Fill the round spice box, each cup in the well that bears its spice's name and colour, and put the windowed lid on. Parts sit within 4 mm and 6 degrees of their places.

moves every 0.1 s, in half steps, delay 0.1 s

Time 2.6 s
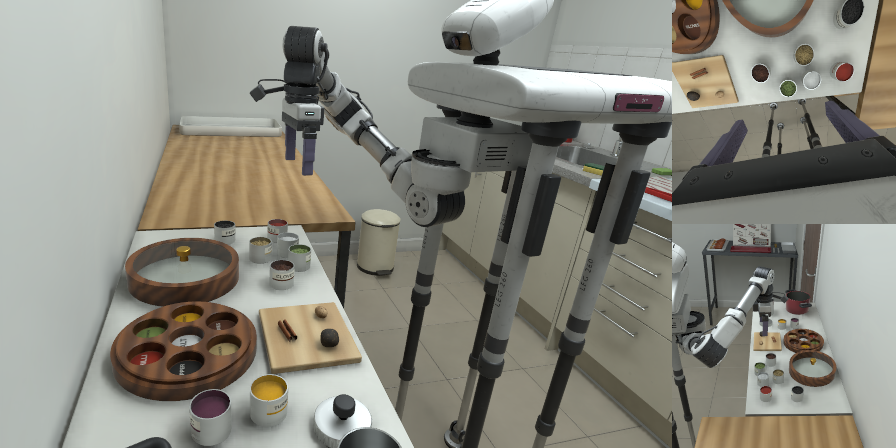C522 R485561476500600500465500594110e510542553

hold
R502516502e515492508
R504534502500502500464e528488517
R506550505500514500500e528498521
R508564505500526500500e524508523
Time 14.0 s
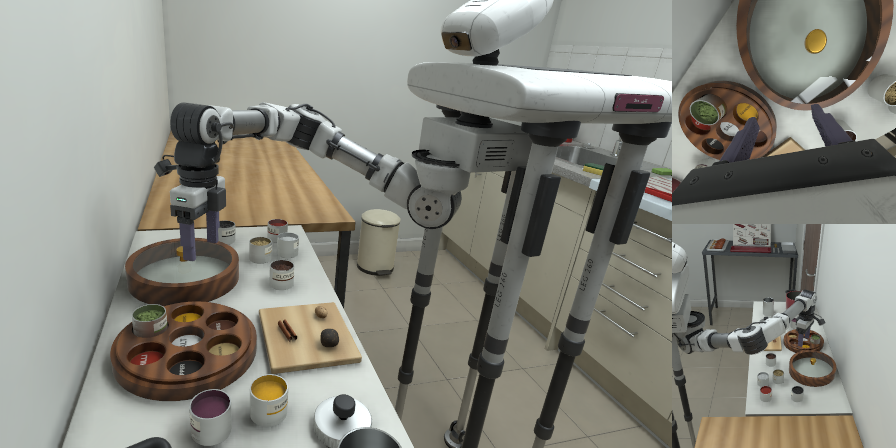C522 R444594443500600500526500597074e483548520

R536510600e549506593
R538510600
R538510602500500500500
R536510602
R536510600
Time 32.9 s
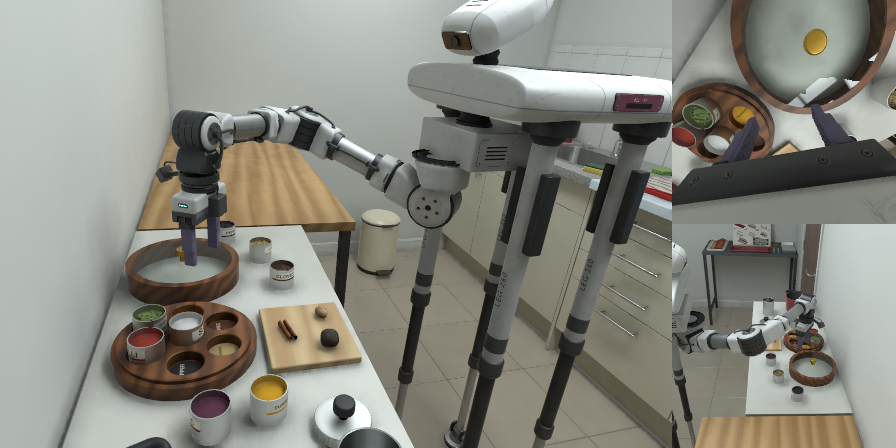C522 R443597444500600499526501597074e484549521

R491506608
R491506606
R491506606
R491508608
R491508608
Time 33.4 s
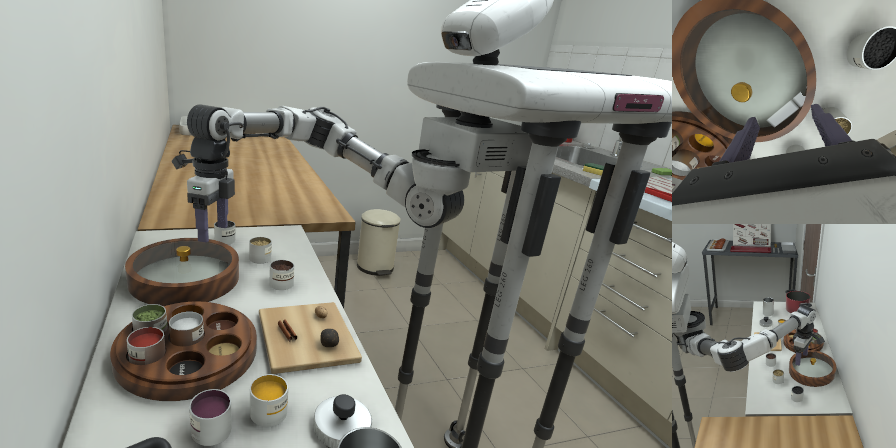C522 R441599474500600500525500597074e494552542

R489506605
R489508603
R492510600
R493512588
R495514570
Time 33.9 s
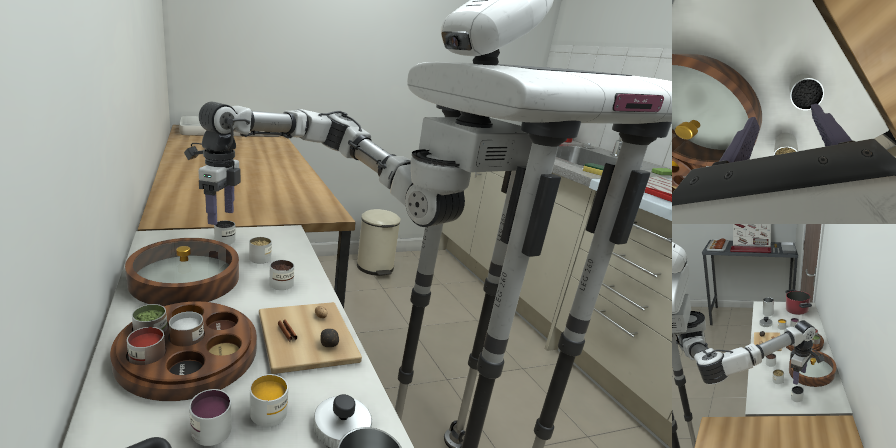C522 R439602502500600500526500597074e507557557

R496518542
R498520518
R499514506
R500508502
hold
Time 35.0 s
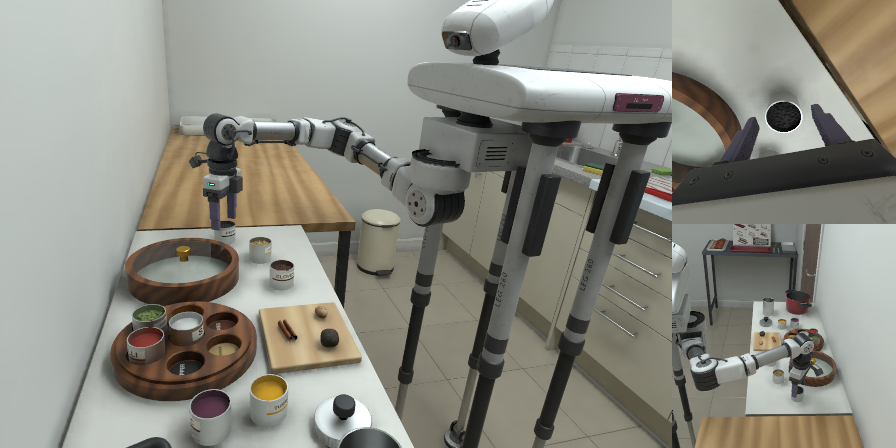C522 R438610510500600500526500597074e511562562

R500514500
R500504500
hold
R500498500500500500480
hold
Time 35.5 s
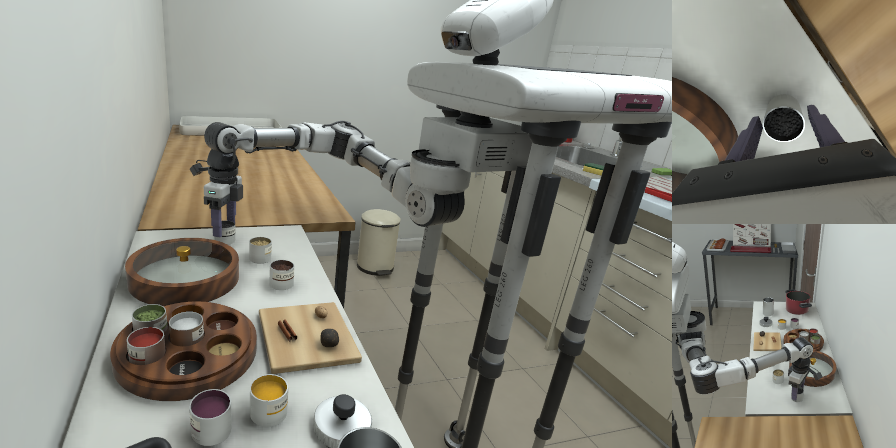C522 R438614510499600500526500597057e511564563

hold
hold
hold
R500500500500500500504
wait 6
R500476496
R501450490
R503430468
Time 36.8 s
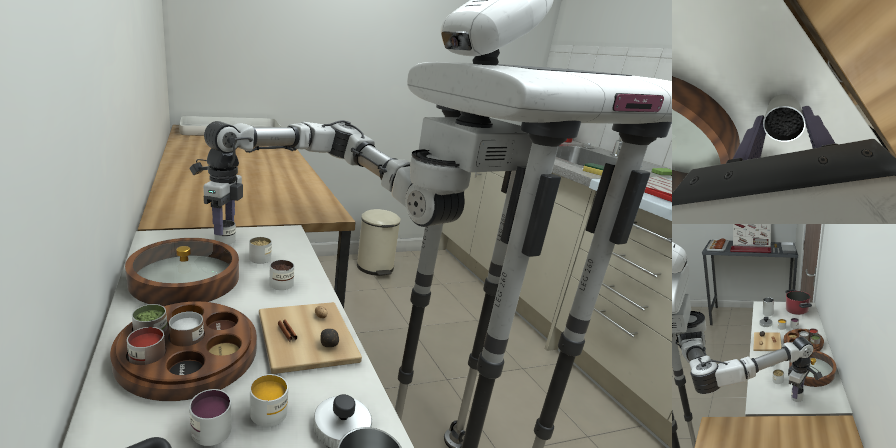C522 R438612510500600500526500597050e511563562

R506428442500500498500
R508444418
R510464403
R511482395e459474450
R511492393
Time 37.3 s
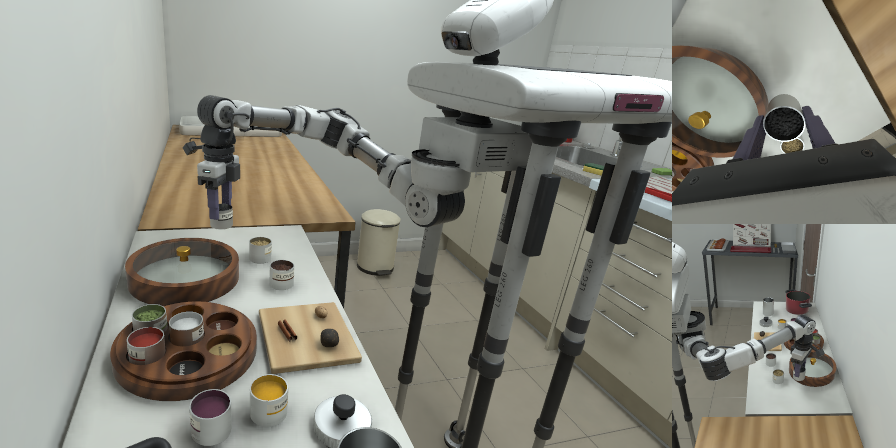C522 R440597493500600500526500597050e504554554

R511498393
R511498393
R511498393
R511498393
R511496393
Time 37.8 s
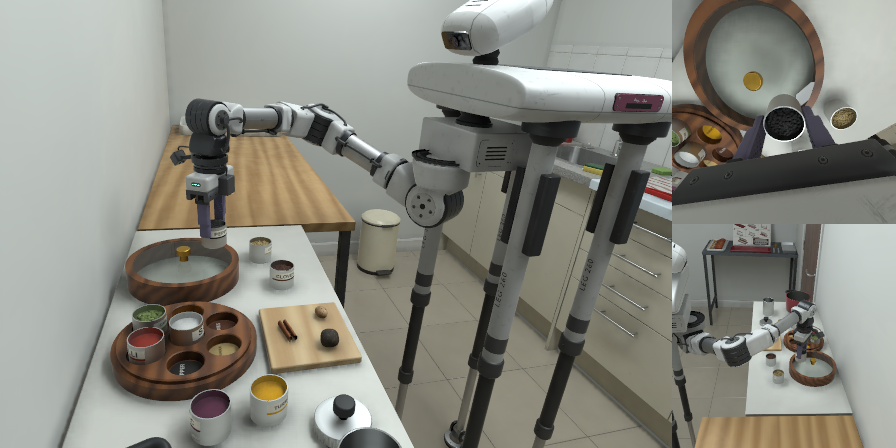C522 R443595463500600500526500597050e491550537

R511496393
R511498393
R511498393
R511498393
R513498393500502500500
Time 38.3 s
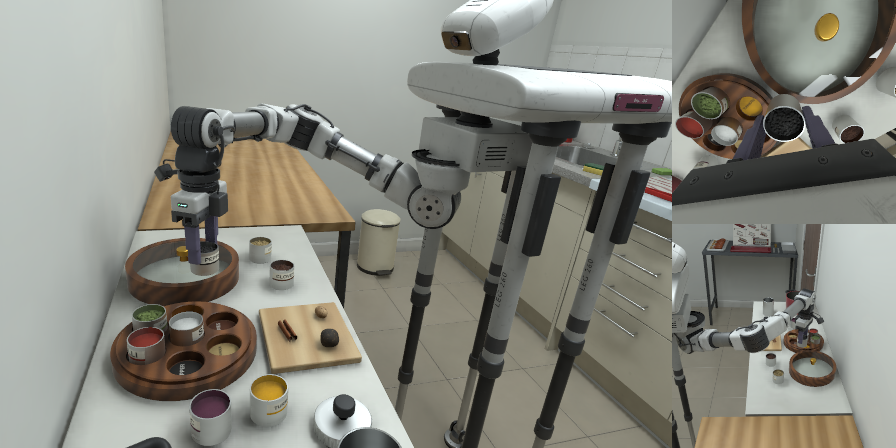C522 R445595433500600500526500597050e482548514

R513498393
R511498395
R511500395
R511502397
R509504410
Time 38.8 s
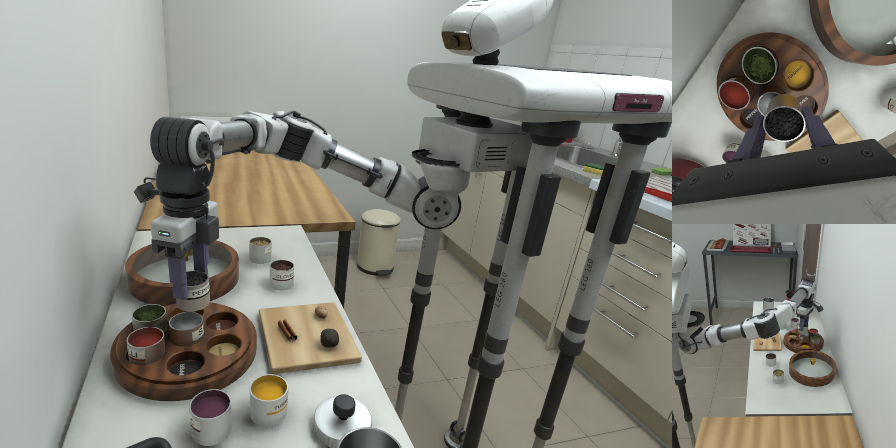C522 R448594404500600500527500596050e478549487

R507508428
R505510452
R503512472
R501510488
R500506496
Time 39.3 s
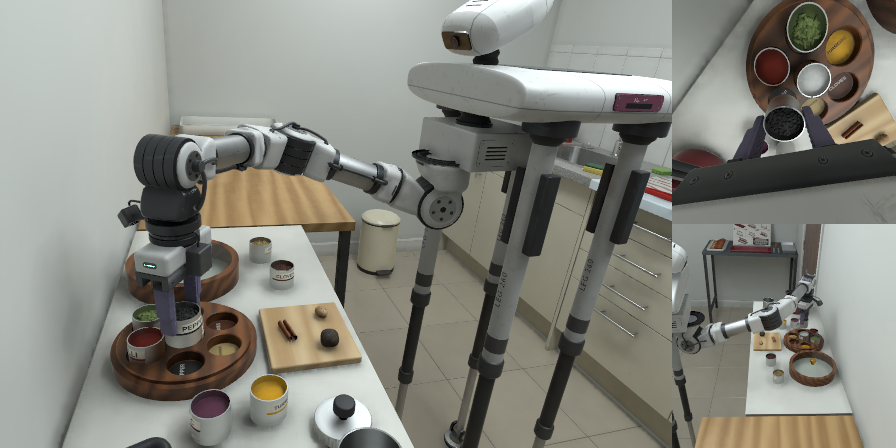C522 R450596386500600500526500596050e480551470

hold
hold
hold
R502522500
R504544498
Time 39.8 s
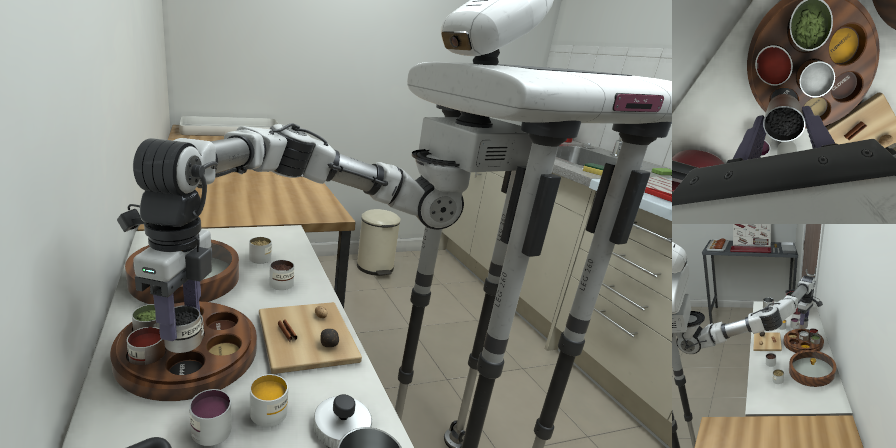C522 R450598386500600499526501596050e480552470

R502548498
R500540500
R500532500
R500524500
R500514500
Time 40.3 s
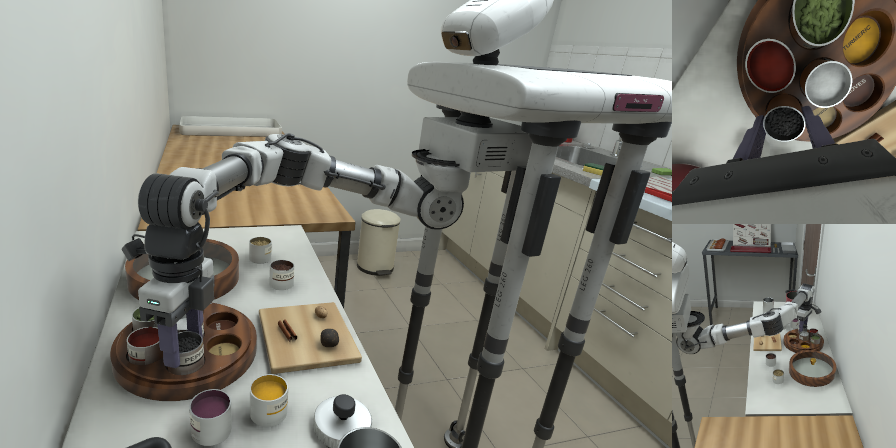C522 R450609385500600500526500596050e478557471

R500508502502500500510
hold
hold
hold
hold
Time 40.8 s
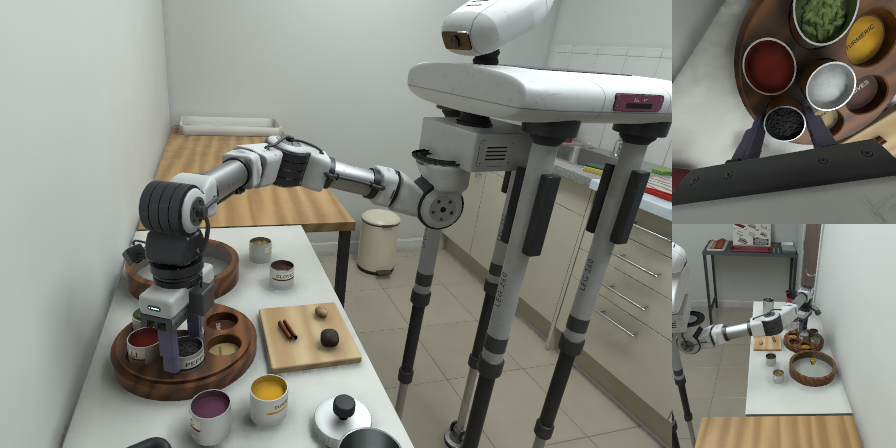C522 R450610386500600500526500596060e478558470

hold
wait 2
R502476498
R506452497
R525432488
R546430479500498500514
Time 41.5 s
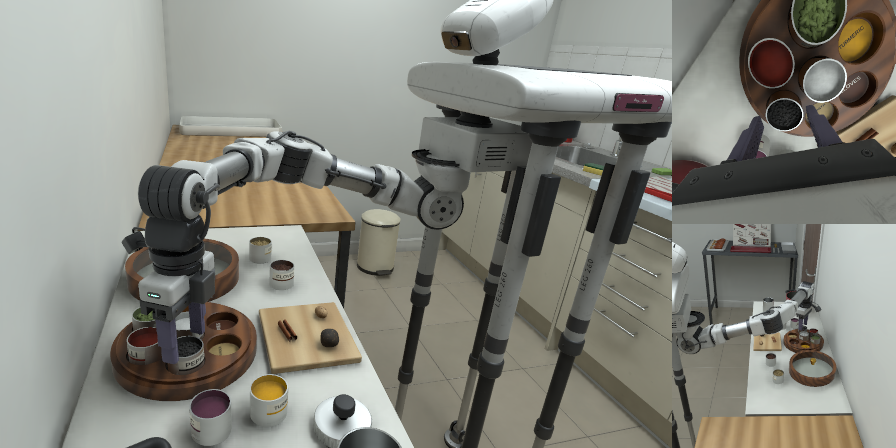C522 R451604385500600500527500596060e479555470

R568456469e518466484
R584488462
R591514459
R586528461
R574532467
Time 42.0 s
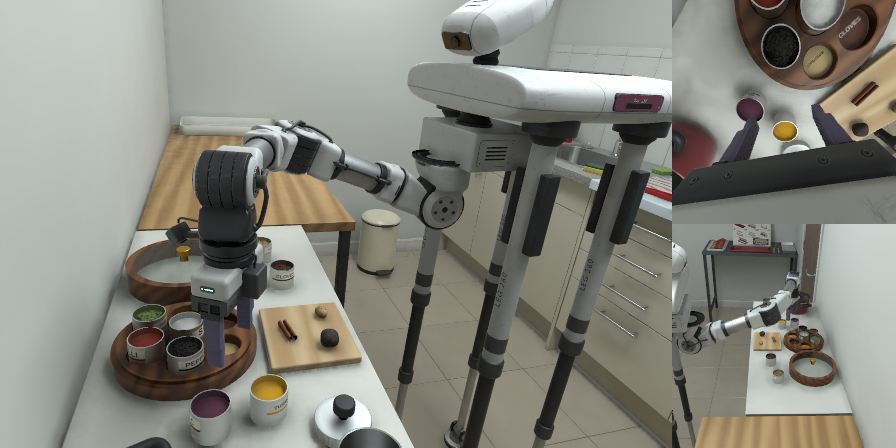C522 R472598375500600500526500597074e482549464

R557530476
R536528484
R519524492
R508514497
R502506498
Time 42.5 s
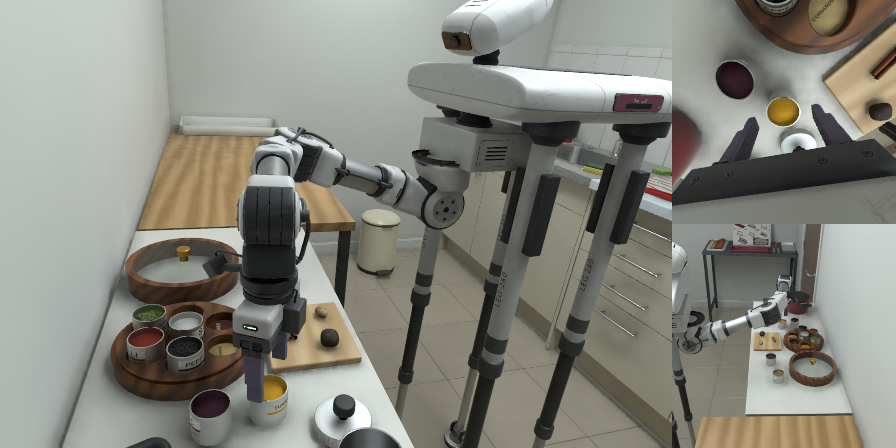C522 R483605370500600500526500597074e483551460

R500502500
hold
hold
hold
R498520500
R498540500498500500490
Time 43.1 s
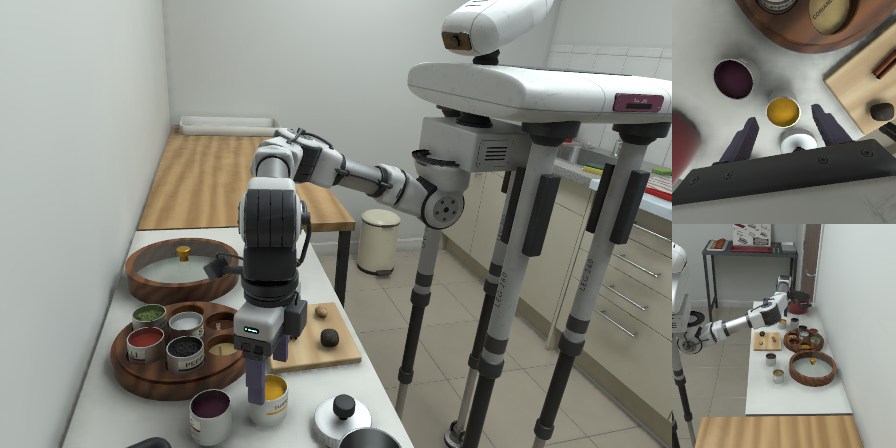C522 R483606370500600500526500597074e483552459

R498540500
R500526500500500500500
R500512500
hold
hold
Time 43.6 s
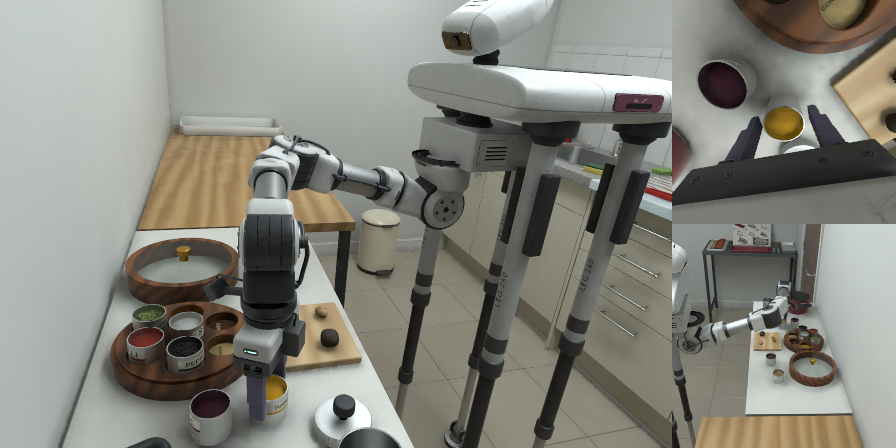C522 R483614370500600500526500597064e482555460

R500500500500500500480
hold
hold
hold
R500500500500500500493
R500500500500500500504
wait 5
R498476502
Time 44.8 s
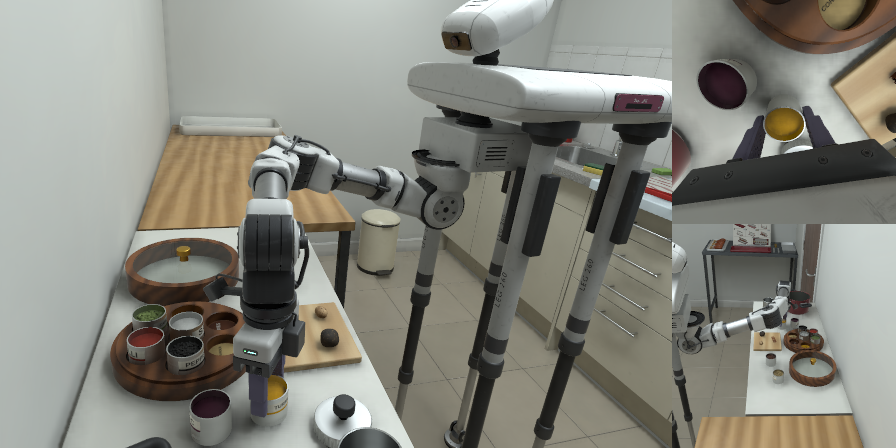C522 R483614370500600500526500597051e482555460

R493452507
R479432524
R462426542
R446440559
R437462570
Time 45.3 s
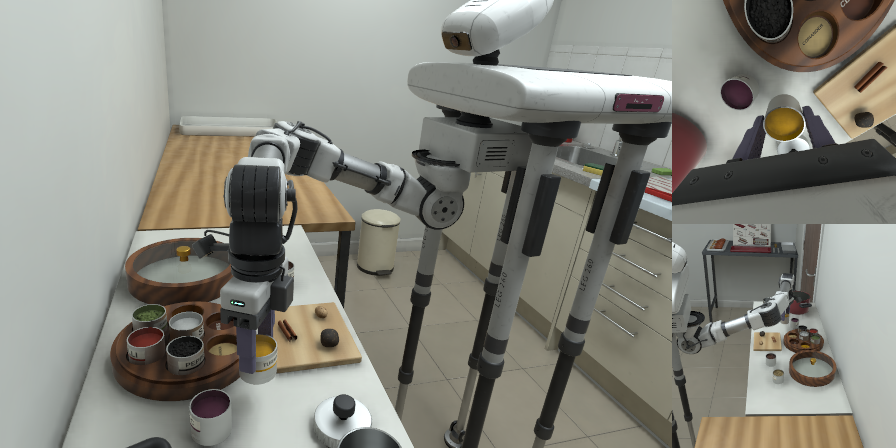C522 R477599377500600499525500597051e482550465

R432480576
R430490577
R430494577
R430496579
R432498578
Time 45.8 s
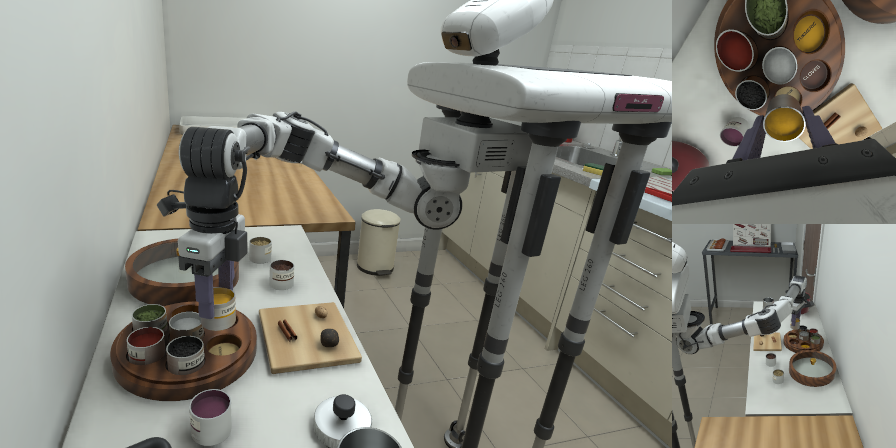C522 R456595400500600500525500597051e479548486

R434498574
R441502564
R452506553
R468510535
R482512520
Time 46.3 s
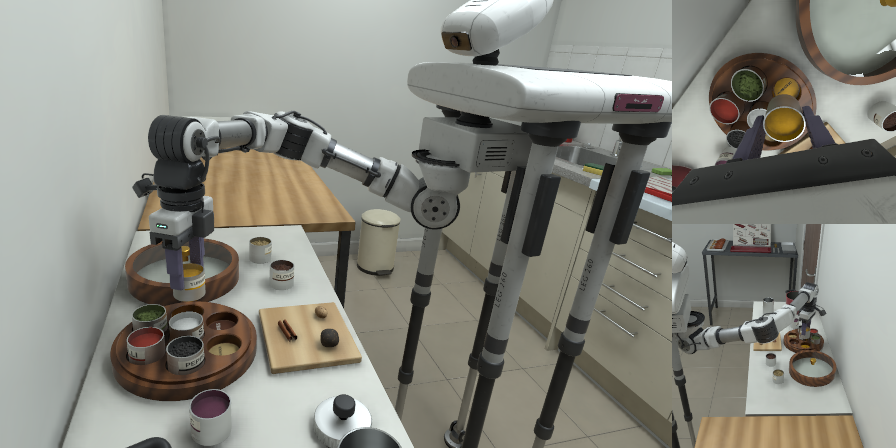C522 R443595416500600500526500597051e478550497

R491510509
hold
hold
R502500498
hold
R500500500
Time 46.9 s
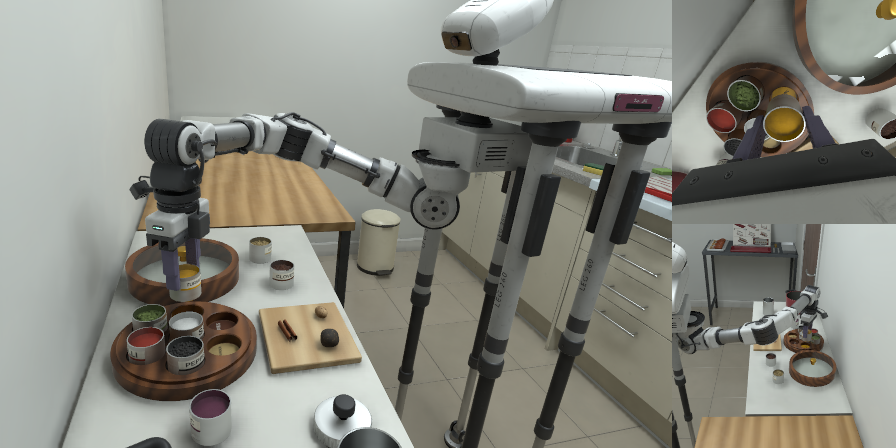C522 R442597418500600500525500597051e478551498

R500504500
R500522500
R500542498
R500548498
R500544500e497512506
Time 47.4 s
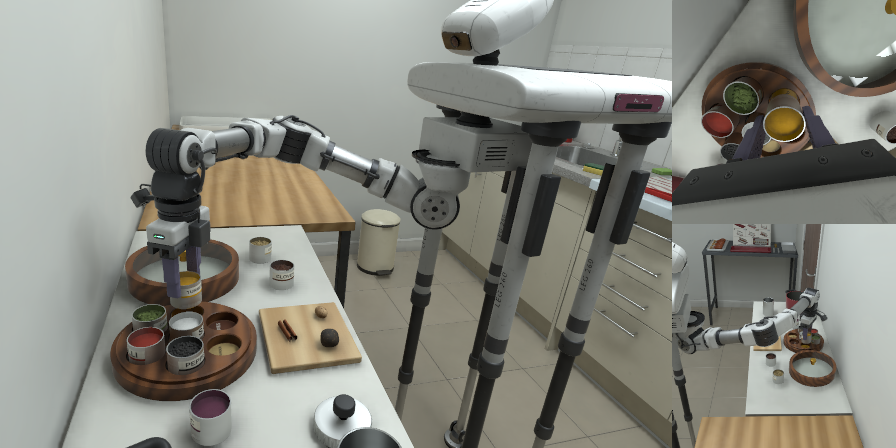C522 R441603417500600500526500597051e477554499

R502534502
R502522500
R500514500
R500508500500500500510
R500504500500500500509
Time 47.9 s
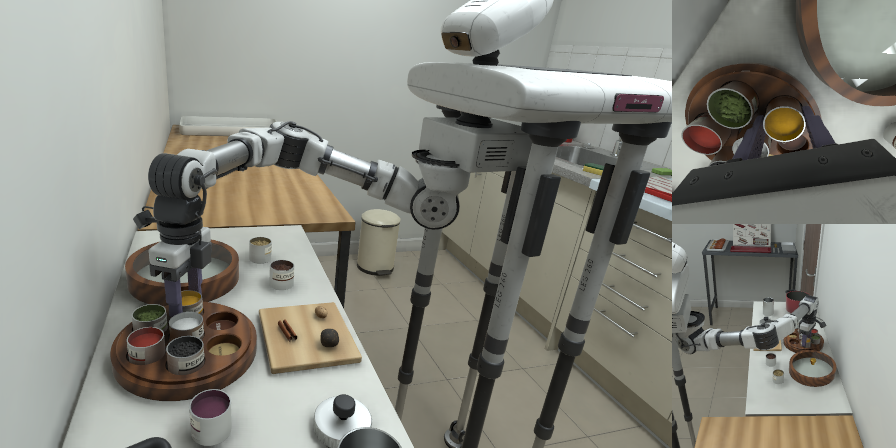C522 R441610418500600500526500597051e476556500

hold
hold
hold
hold
hold
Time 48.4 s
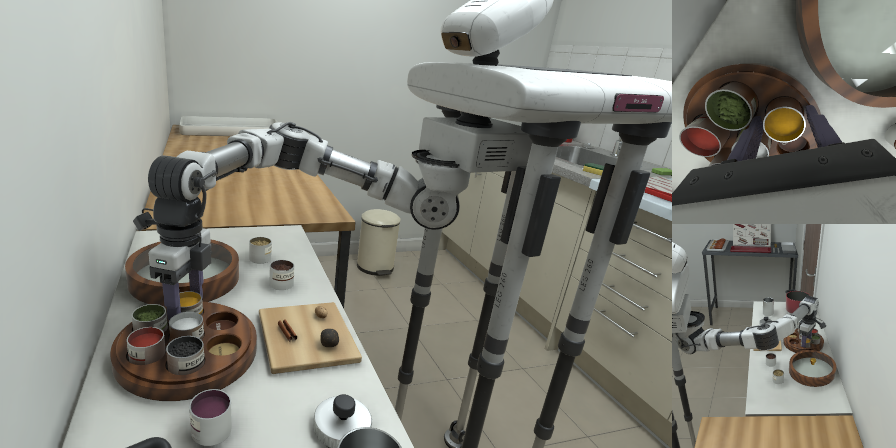C522 R441611418500600500526500597060e476556500

hold
R500474500
R502446502
R506428521
R512426543500500502514
R521452572
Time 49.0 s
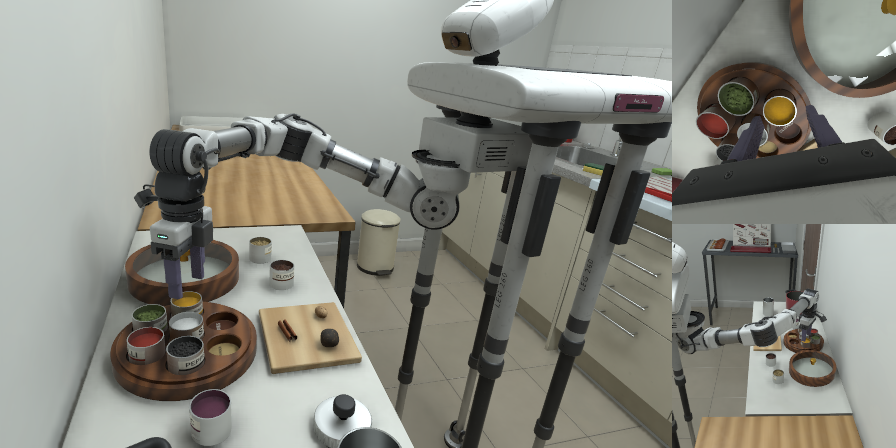C522 R442599420500600500526500597060e478552501

R529484593
R530506604
R531512606
R531512606
R531512606498500498500
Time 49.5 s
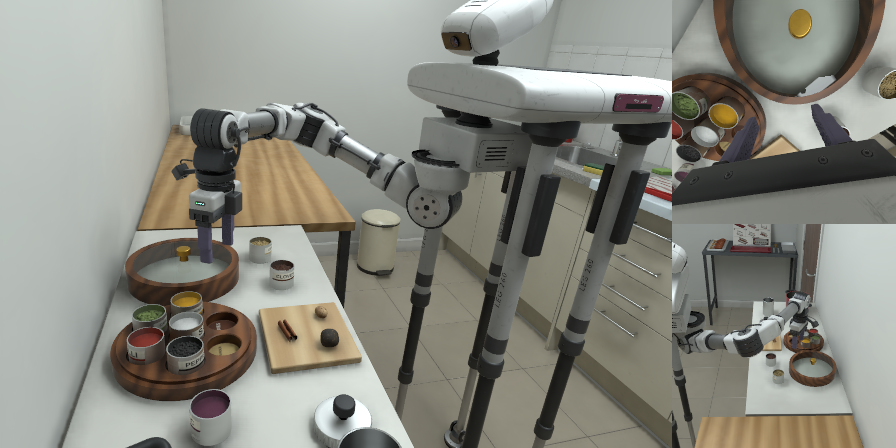C522 R451597446499600500525500597074e486548525

R531514606
R531514606
R532512604
R530514600
R527516587
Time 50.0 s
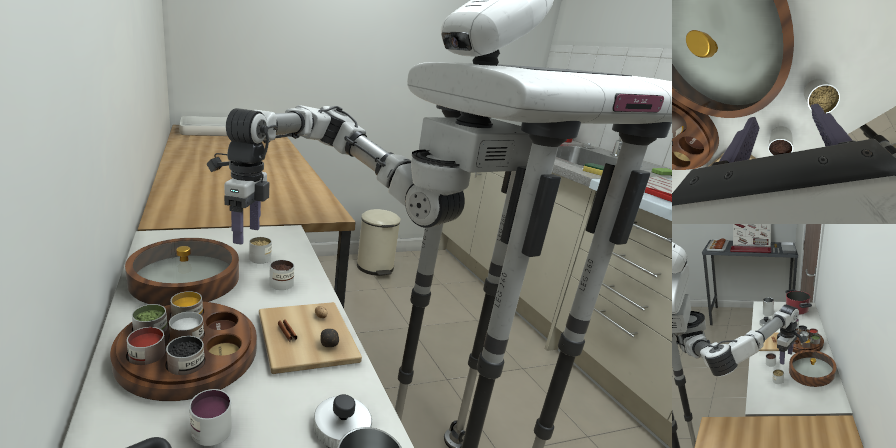C522 R460600475500600499525501597074e502552551

R521520570
R514522544502500500500e535508530
R506522519
R502514504
R500508500
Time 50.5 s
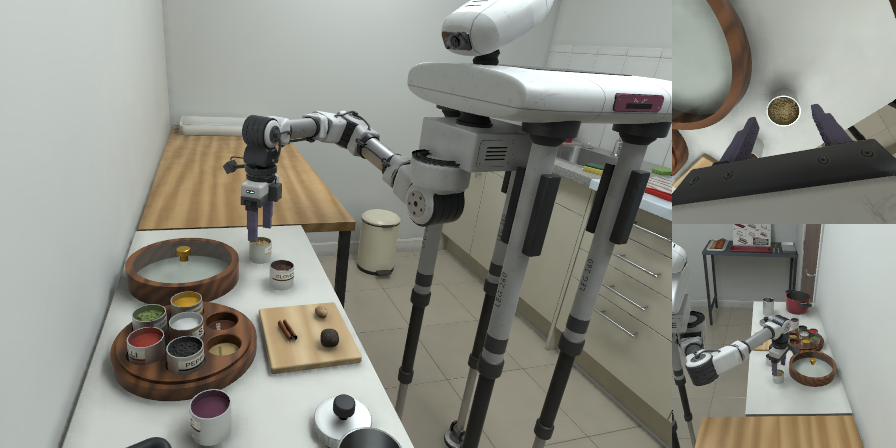C522 R464606488500600500525500597074e514556562

hold
hold
hold
R500520500
R500540498500500500490
R500540498
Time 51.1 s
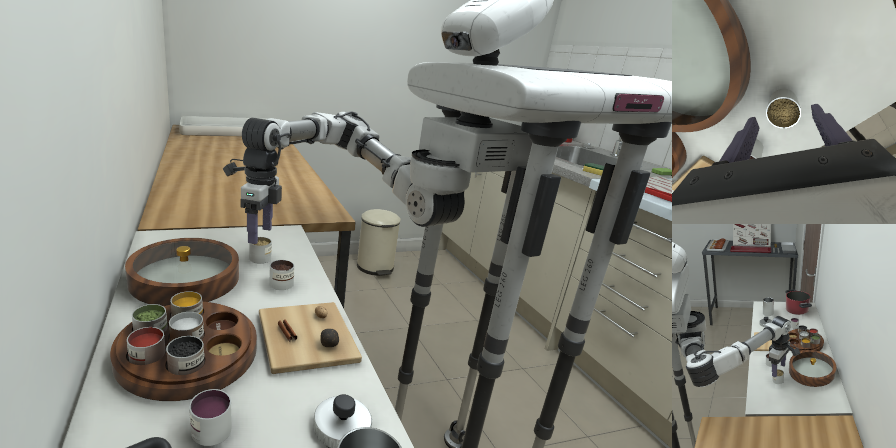C522 R464608488500600500525500597074e513557563

R498526500
R500512500
R500504500
hold
R500500500500500500480
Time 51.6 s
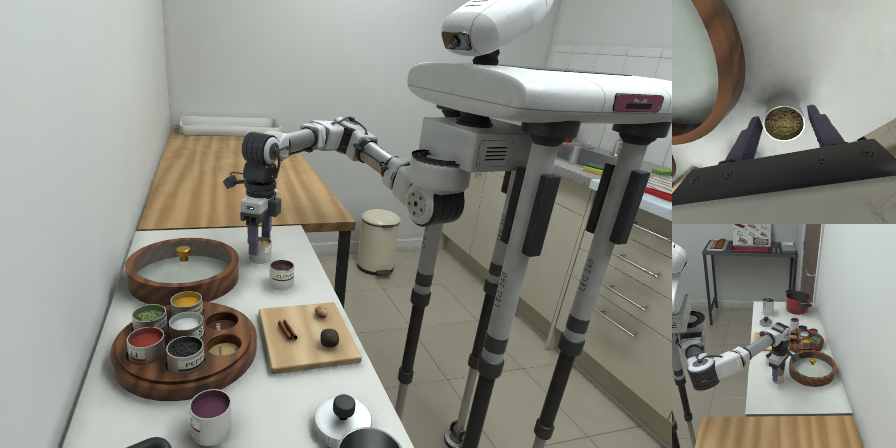C522 R464614488500600500525500597064e513560563

hold
hold
hold
hold
R500500500500500500504
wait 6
R500474496
R499448490
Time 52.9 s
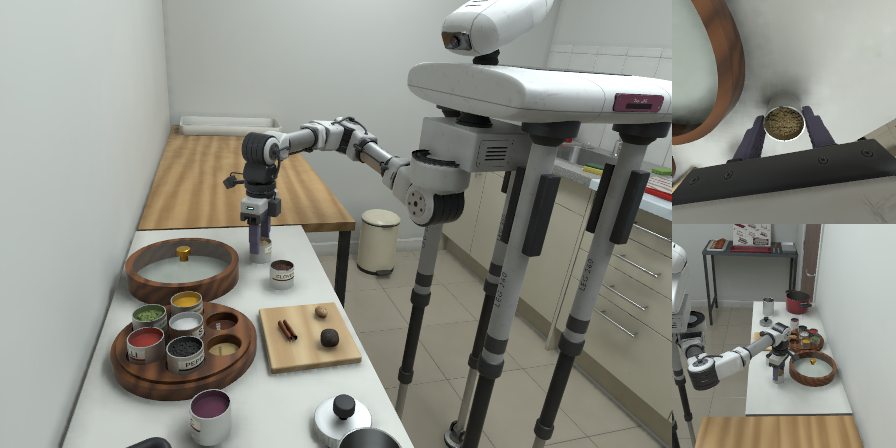C522 R464614488500600500525500597051e513560563

R499432468
R500428442
R498442417
R498464401
R499482393
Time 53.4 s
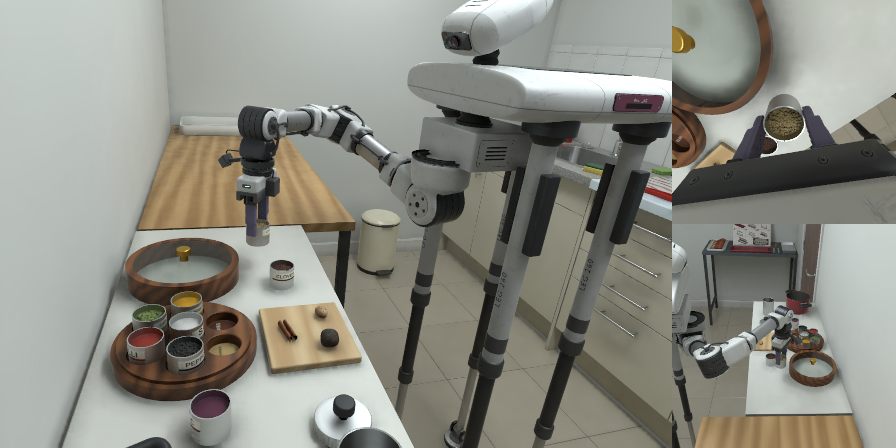C522 R464598476500600500525500597051e506551554

R499492391
R499496389
R499498389e445500412
R497496391e445514408
R497496391e453510405
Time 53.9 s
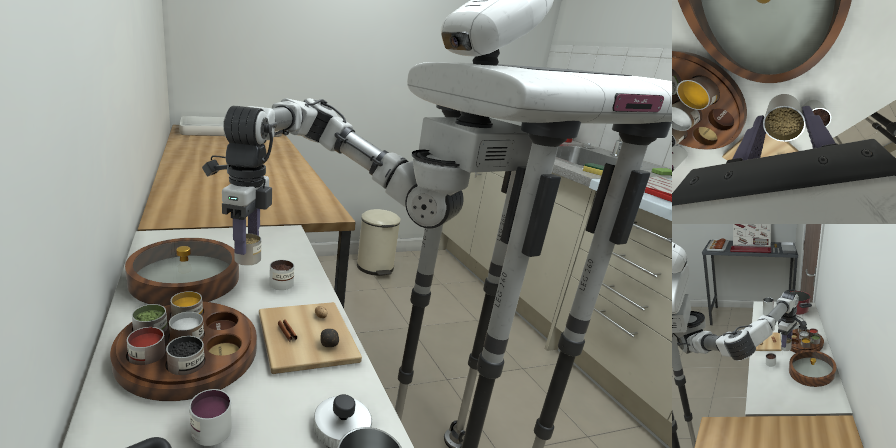C522 R463595446500600500526500597051e489547531

R499498391
R499498391
R499498391
R499498395
R499502409500502500500
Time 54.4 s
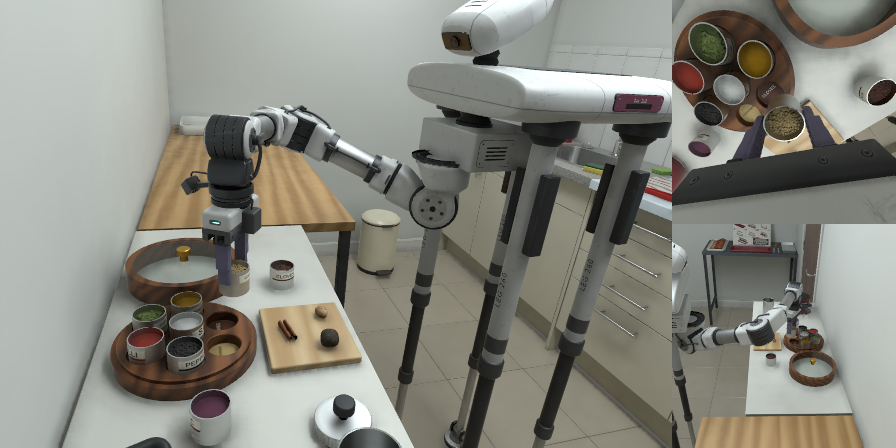C522 R462594416500600500525500597051e480547503

R500506426
R499510450
R499512472
R499510488
R500506496
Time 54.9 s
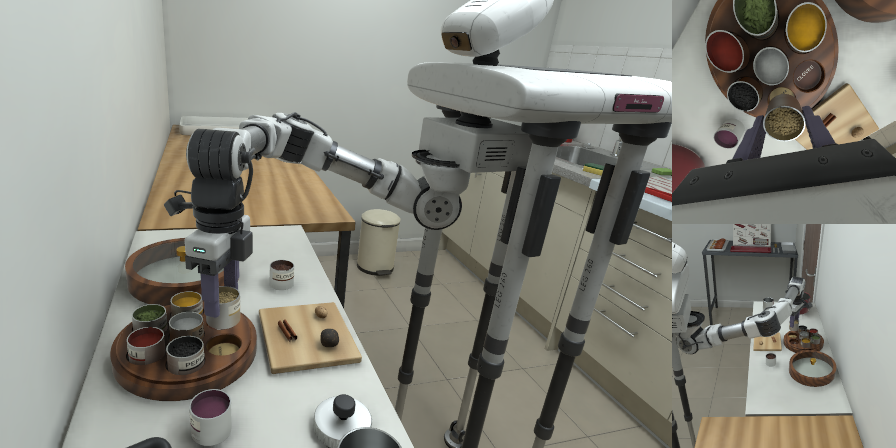C522 R462596398500600500526500596051e478549485

hold
hold
hold
R500524500
R502546498
R502552498
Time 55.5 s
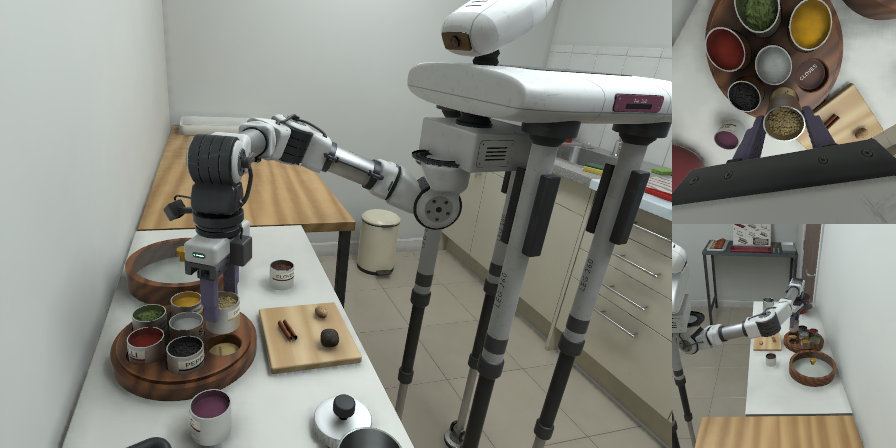C522 R462599397500600500526500596051e478550485

R500542500
R500532500
R500522500
R500514500
R500508500500500500510
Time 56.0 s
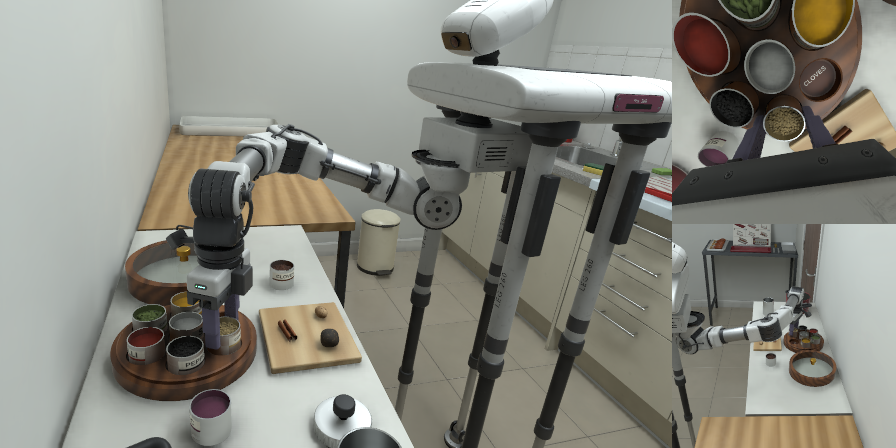C522 R462610397500600500526500596051e476555486

R500504500500500500509
hold
hold
hold
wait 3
R502478502
